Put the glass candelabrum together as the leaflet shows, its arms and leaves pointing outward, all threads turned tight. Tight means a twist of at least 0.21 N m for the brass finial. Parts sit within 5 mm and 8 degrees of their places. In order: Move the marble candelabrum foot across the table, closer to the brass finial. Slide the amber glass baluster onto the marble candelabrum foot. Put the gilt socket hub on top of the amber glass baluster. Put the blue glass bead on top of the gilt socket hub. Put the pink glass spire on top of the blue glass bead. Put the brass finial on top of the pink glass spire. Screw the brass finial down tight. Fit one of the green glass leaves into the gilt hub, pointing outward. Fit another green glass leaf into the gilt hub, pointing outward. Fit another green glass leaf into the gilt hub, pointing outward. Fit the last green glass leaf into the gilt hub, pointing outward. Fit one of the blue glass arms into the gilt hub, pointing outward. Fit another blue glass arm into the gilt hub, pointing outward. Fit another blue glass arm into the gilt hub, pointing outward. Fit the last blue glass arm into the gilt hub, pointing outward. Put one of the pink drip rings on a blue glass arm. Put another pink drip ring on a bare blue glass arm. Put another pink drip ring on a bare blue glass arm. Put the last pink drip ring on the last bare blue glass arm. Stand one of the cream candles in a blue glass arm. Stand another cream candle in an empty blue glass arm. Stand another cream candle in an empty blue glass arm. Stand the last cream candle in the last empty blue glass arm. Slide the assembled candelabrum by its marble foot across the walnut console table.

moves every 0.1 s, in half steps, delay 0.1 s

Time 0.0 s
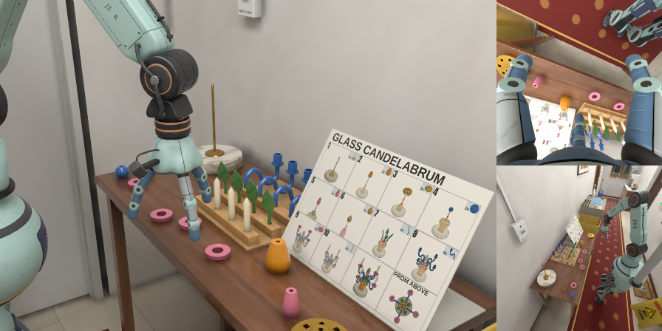C522 R467614474501600500457500590142t500418647i571541647m429541647e409490496

hold
R500498500
Re494504503
Re488512505
Re485518507
R500496500e481522508
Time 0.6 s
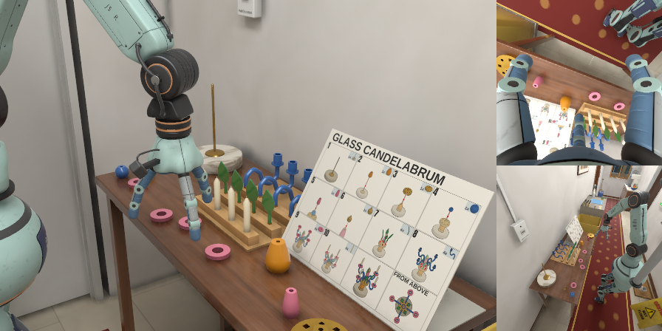C522 R467614474501600500457501590142t500418647i571541647m429541647e407492497

Re479524508
Re477530510
Re475532510
Re475534508
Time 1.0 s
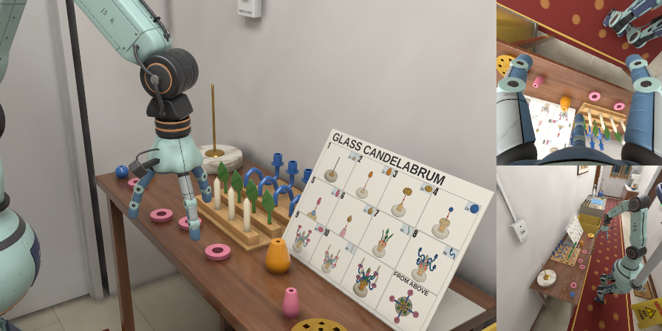C522 R467614474501600500457501590142t500418647i571541647m429541647e402498499

Re477534508
R502500500e479534508
Re481534508
Re482534506
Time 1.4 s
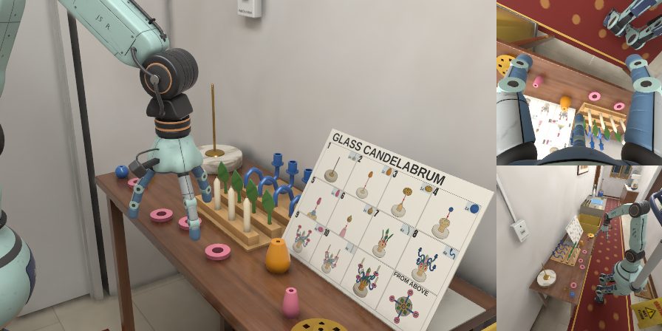C522 R467614474501600500457501590142t500418647i571541647m429541647e397506500

Re482534506
R500502500e484532505
Re488528505
Re490524505
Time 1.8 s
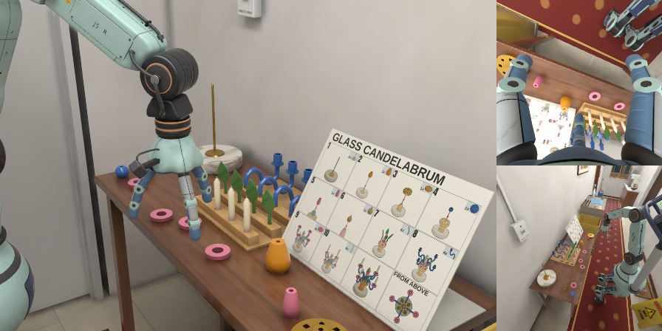C522 R467614474501600500457501590142t500418647i571541647m429541647e394511501

Re494520503
R500502500
Re498510502
hold
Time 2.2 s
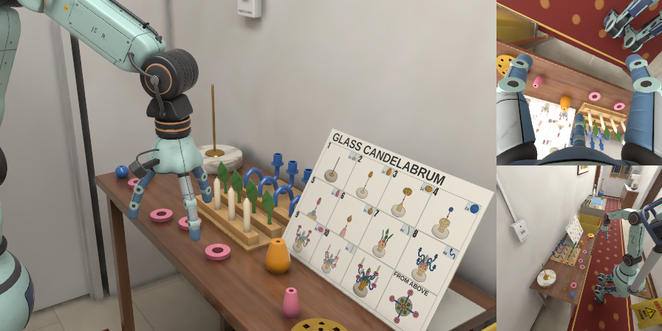C522 R467614474501600500457501590142t500418647i571541647m429541647e392516502

hold
hold
hold
hold
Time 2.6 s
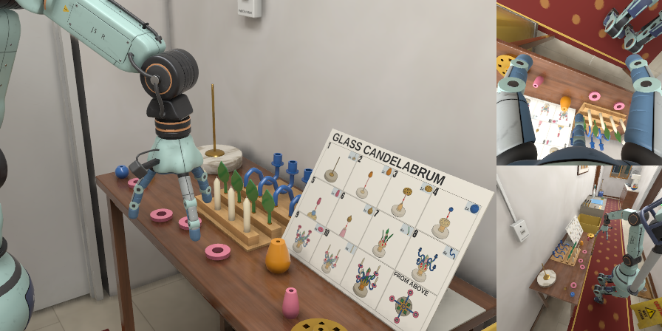C522 R467614474501600500457500590142t500418647i571541647m429541647e392516502

B506503505
B516508516
B529515528
B540522538
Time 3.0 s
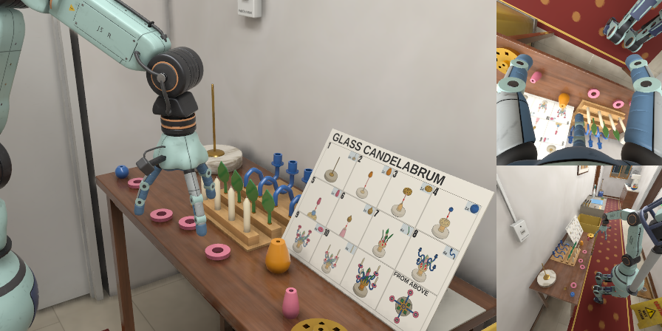C522 R472614483501600500453500588142t500418647i571541647m429541647e397516509

B547526545
B552529550
B553530551
B551529550
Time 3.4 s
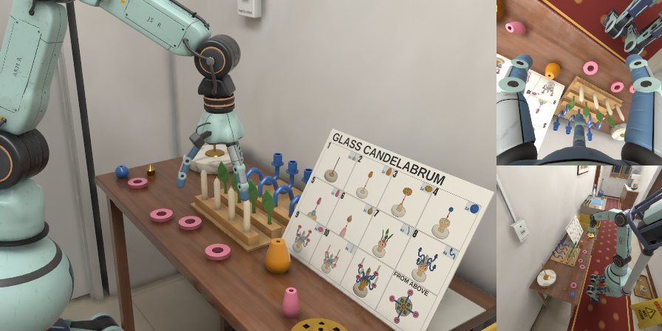C522 R488614520501600500440500580142t500418647i571541647m429541647e409516534

B547527546
B540522540
B530516530
B519510519
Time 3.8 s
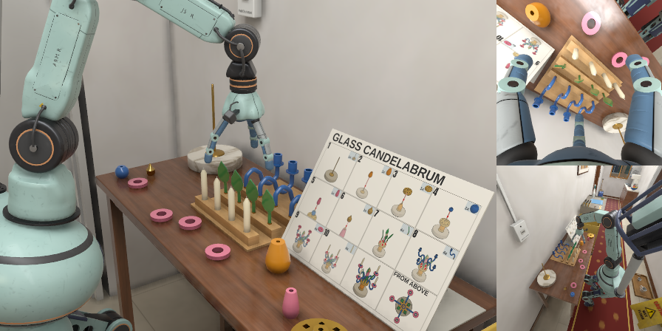C522 R497614552501600500431501572142t500418647i571541647m429541647e417516556

hold
hold
hold
hold
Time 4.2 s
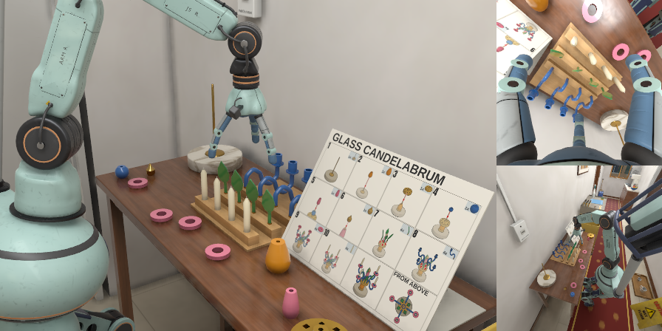C522 R497614554501600500430500572142t500418647i571541647m429541647e417516558

hold
hold
hold
R494496527t500507500i494497500m506497500
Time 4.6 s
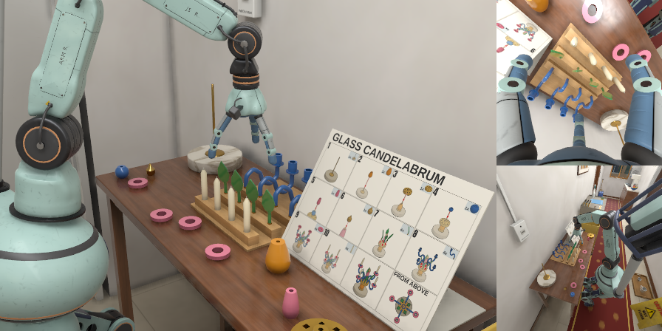C522 R497614554501600500430500572142t500418647i571541647m429541647e417516558

R489490555t500512500i490494500m510494500
R481486580t500511500i490494500m510494500
R478484592t500509499i491495499m509495499
R479482600t500506500i491495500m509495500
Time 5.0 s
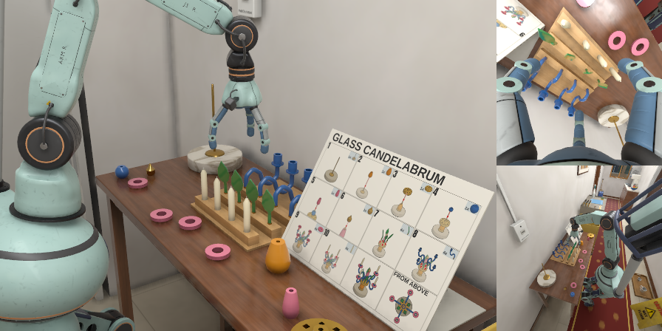C522 R494611570501600500430501572121t500431647i559534647m441534647e413515560

R479482602t500505500i490495500m510495500
R477484603t500505500i490494500m510494500
R478484605t500507500i490494500m510494500
R479482602t500508500i490494500m510494500
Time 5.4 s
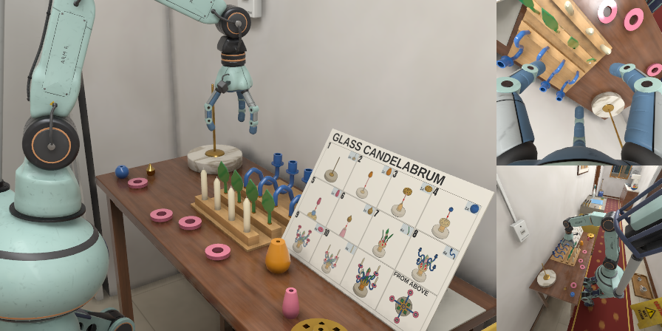C522 R488607593501600500430501572098t500438647i548528647m452528647e412515563

R479482600t500508500i490494500m510494500
R477484603t500508500i490494500m510494500
R478484605t500508500i490494500m510494500
R479484602500500502500t500509500i489494500m511494500
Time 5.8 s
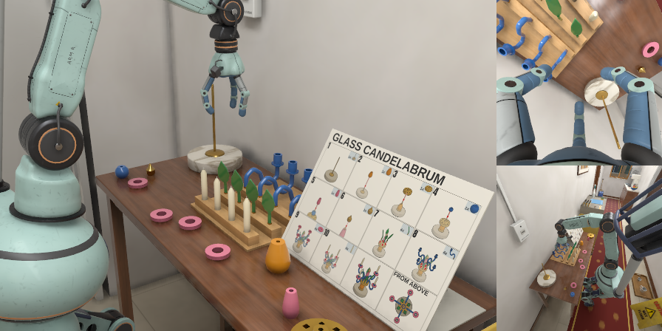C522 R483604615501600500430501572074t500448647i536521647m464521647e414517568

R479482602t500511500i489494500m511494500
R480482604t500512500i489494500m511494500
R479484602t500512500i495497500m505497500
R477484603t500512500i495497500m505497500
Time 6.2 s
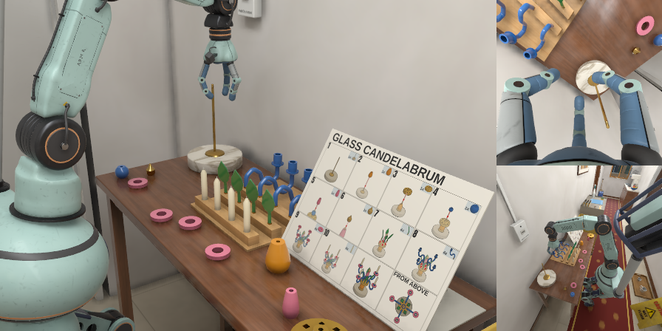C522 R478600637500600499430501572047t500462647i524514647m476514647e418521577

R479484600t500513500
R479484600t500504499i493496498m507496498
R481484594t500512495i482489491m518489491
R483488576t500505499i495497498m505497498
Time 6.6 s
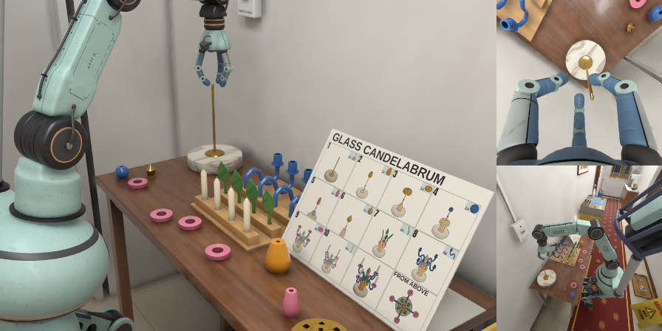C522 R473596659500600499430501572028t500473645i517510645m483510645e422529589

R489492551t500511497i491495496m509495496
R495496529t500497503i510506505m490506505
R499498512
hold
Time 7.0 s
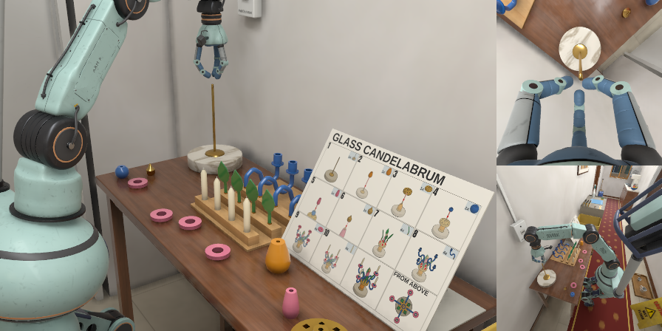C522 R472595667500600500430500572021t500479645i515509644m485509644e423532594

hold
Ri502501500m498501500
R500500500
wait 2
R496518500
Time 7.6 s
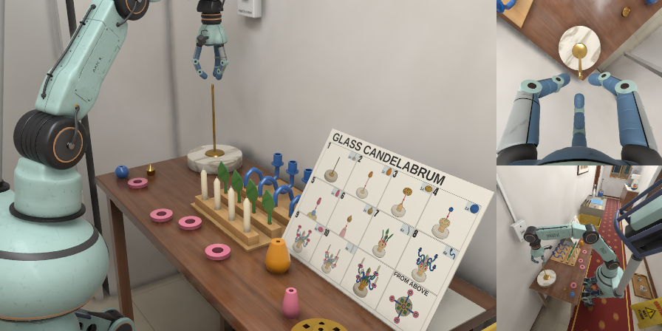C522 R472595667500600500430500572034t500475647i522512647m478512647e423533595

R494538501
R496548500
R500550500t500506500i496498500m504497500
R500544500
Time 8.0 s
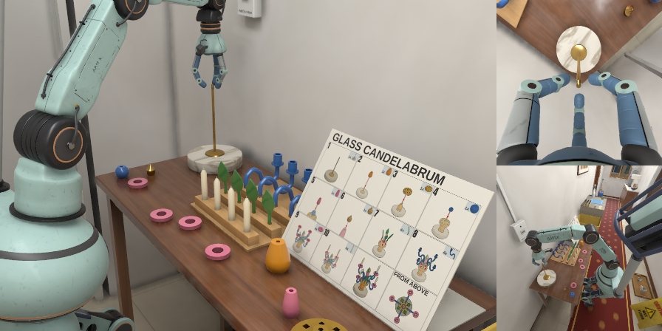C522 R471604667500600500430500572033t500476647i521512647m479512647e423533595

R500532500t500506500i496497500m504498500
R500516500t500506500i496497500m505498500
R500504500t500506500i496497500m505498500
Rt500506500i495498500m504497500
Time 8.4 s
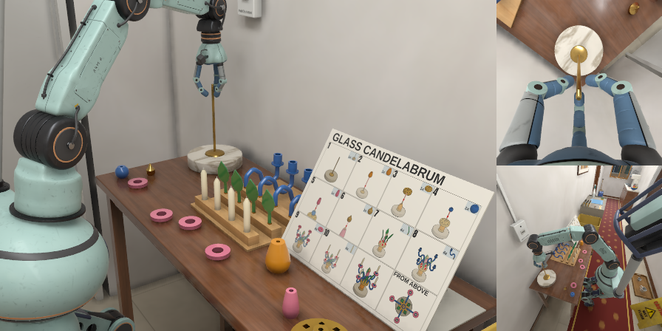C522 R471608667500600500430500572019t500484647i516509647m484509647e423533595

Rt500506500i495498500m505497500
R500502500t500506500i495498500m505497500
Rt500506500i495497500m505497500
Rt500500499i495497500m505497500
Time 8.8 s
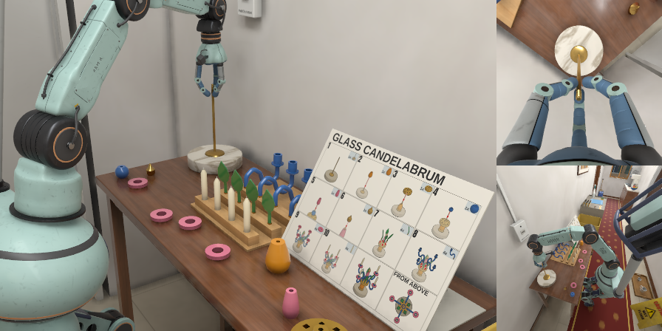C522 R471609667500600500430500572007t500490648i511507647m490506647e423533595

Ri495497500m505497500
Ri497498500m501500499
Rt500515494i487493492m514492491
R500502500t500526486i475486479m526486479
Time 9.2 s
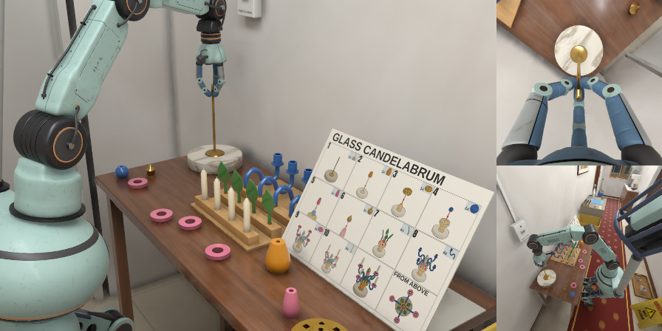C522 R471609667500600500430500572004t500489647i508504647m491505647e423533595

R500502500t500528483i471484474m530483474
Rt500524485i475485478m527484478
Rt500525483i472483475m529482474
Rt500528481i470482472m532481471
Rt500529480i468482470m533480469
hold
R498492502
R498484502
R498478502
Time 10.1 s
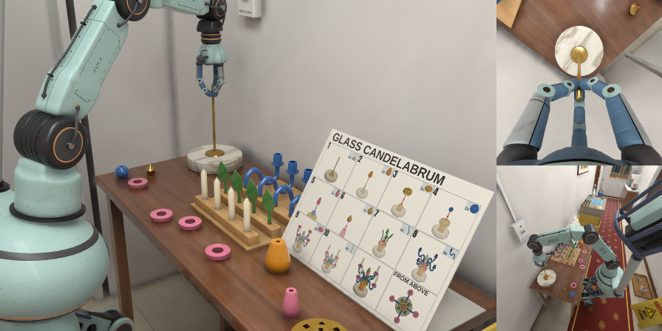C522 R471609667500600500430500572001t500492647i507504646m492505646e423533595

R498472502
R500472500
R500474498
hold
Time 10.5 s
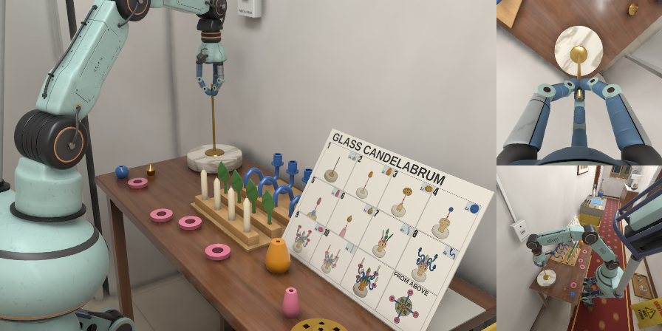C522 R471608667500600499430500572001t500492647i507505646m492505647e423533595

hold
hold
hold
R498478496
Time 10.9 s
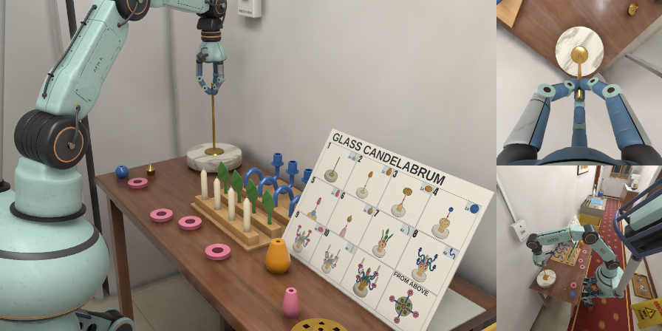C522 R471607667500600500430500572001t500492647i507505646m492505647e423533595

R493478491
R491480485
R486464477
R483464471
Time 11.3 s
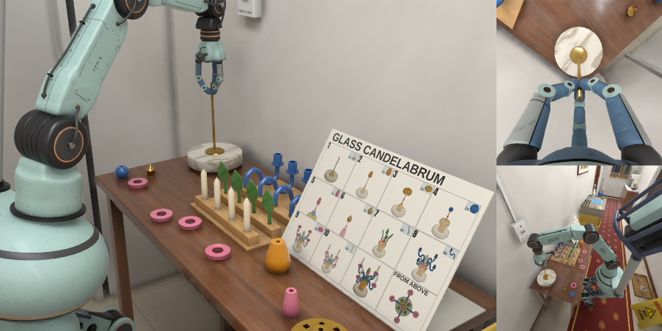C522 R470606665500600500430500572001t500492647i507505646m492505647e422530592

R477474464
R474484458
R471482452
R469482449
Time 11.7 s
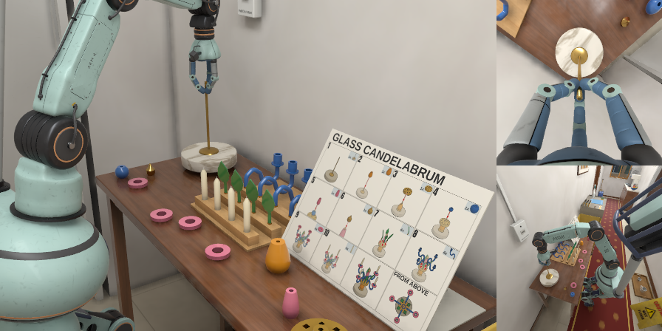C522 R465604658500600500430500572001t500492647i507505646m492505647e417524585

R469484449
R469484451
R471484452
R474484456
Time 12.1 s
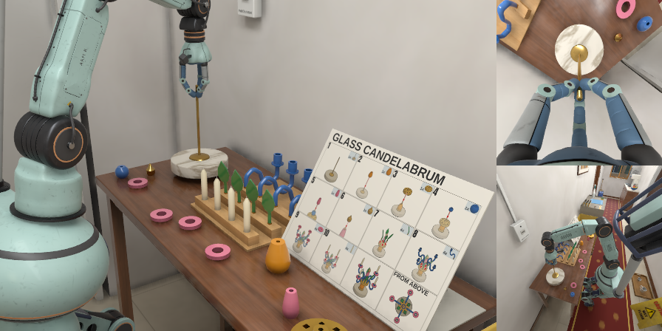C522 R459605647500600500430500572001t500492647i507505646m492505647e411519576

R479484464
R481482470
R486484477
R490484483
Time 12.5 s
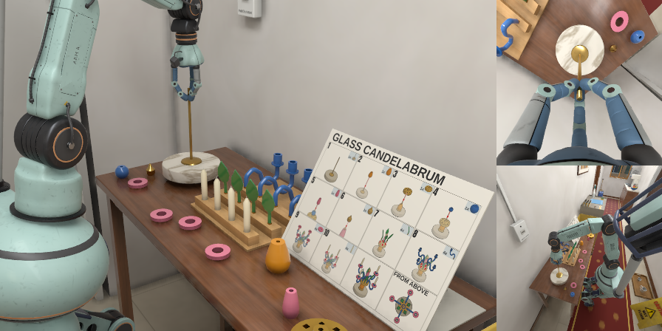C522 R455605640500600500430500572001t500492647i507505646m492505647e408516570

R495486490
R495486494
R498488496
R498490498
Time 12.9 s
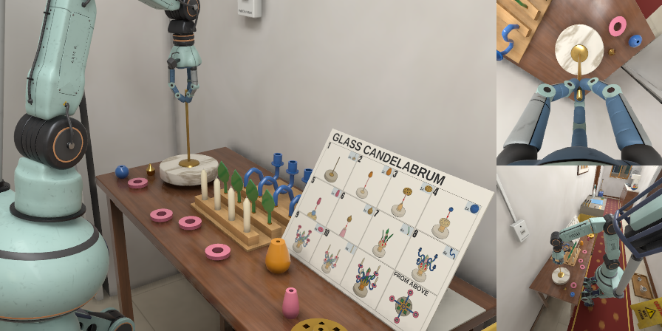C522 R454605638500600500430500572001t500492647i507505646m492505647e407516569

R498494498
R498496498
R500494498
R500494498
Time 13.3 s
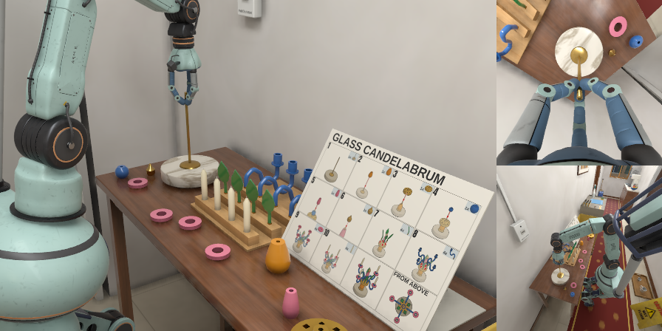C522 R454608638500600500430500572001t500492647i507505646m492505647e408516570

R500492498
R498504498t500522485i474484478m527484478
R500506498t500508496i490494494m510494494
Rt500498500i501500500m499500500
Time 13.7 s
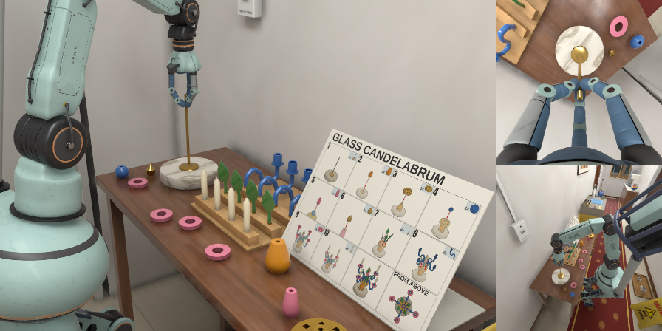C522 R453609638500600500430500572001t500493646i507505647m492506647e408516570

Rt500496500i502501500m497501500
Rt500494500i503502500m495501500
Rt500484500i512506499m487506499
Rt500487500i513506499m489505500
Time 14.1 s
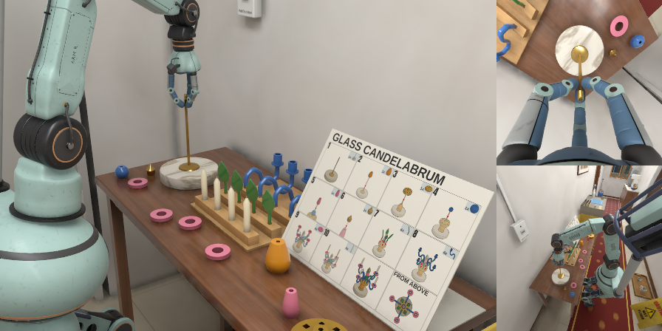C522 R454609638500600500430500572008t500489647i510507647m489507647e408516570

Rt500492500i509504499m493503500
Ri503501500m498501500
hold
hold
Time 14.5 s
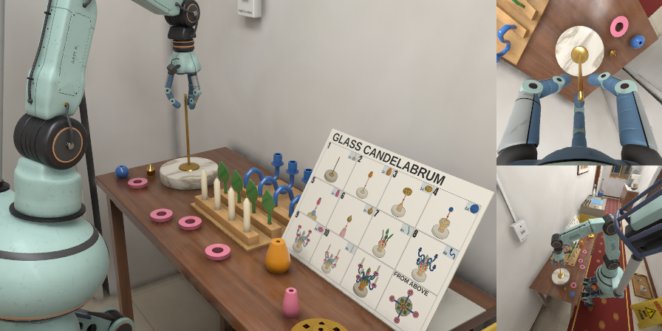C522 R454609638500600500430500572031t500477647i521512646m480512646e408516570

hold
R500474500
R500448500
R503432492500502500500
R508432479502504500500
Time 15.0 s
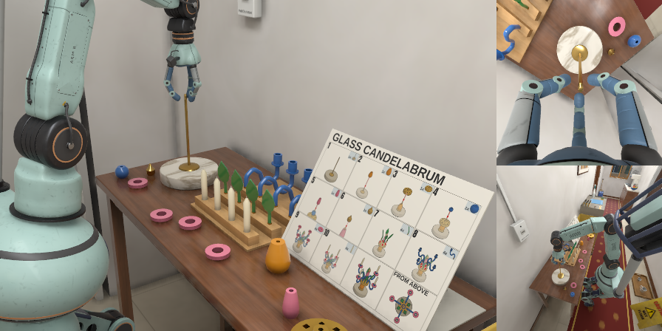C522 R454602637500600500430500572031t500477647i520512646m480512646e407515569

R521452448506510499500
R533476419508518497500t500494500i505503500m495503500
R539492404508522497500t500482500i515509500m485509500
R539500402508522497500t500476500i521512500m479512500
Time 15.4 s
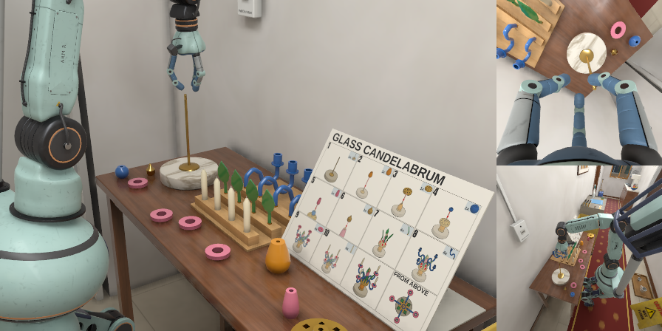C522 R459593625501600505438497578036t500474647i522513646m478513646e402513560

R539508402508522497500
R539516402508522499500
R539524402508522499500
R539532404508522499500
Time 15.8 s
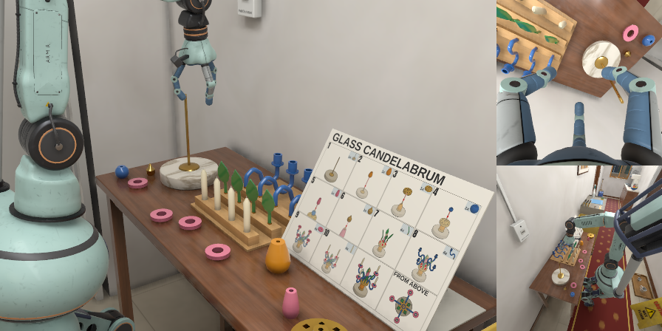C522 R469596601504599513453490588079t500452647i541524646m459524646e393511555

R537538406510522499500
R536544410508520499500
R536546412508522499500
R536548412508522499500
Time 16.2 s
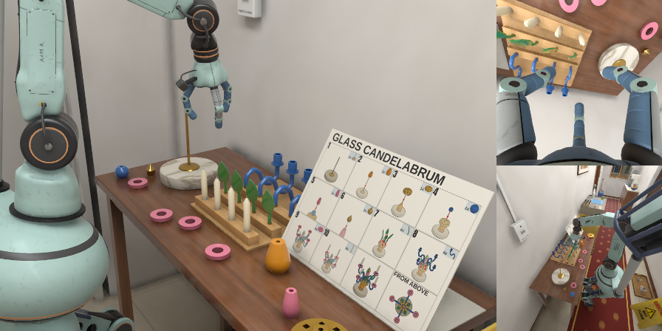C522 R478605581506598520468483593080t500452647i542524646m459524646e394511557

R536548412508520499500
R534548412510520501500
R534548412510522501500
R536548410508522501500
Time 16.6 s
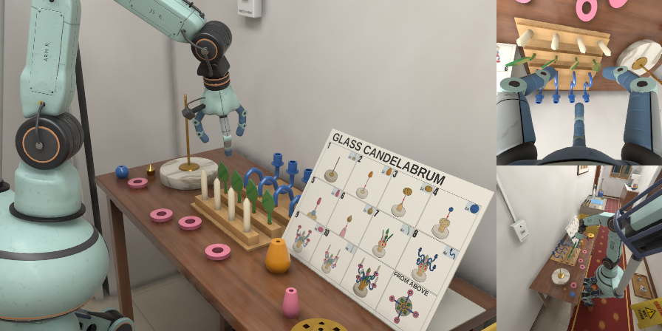C522 R485614565508596526481476595080t500452647i542524646m459524646e402512558

R536548412508520503500
R536548412510520503500
R538548412510522503500
R536546412510522503500
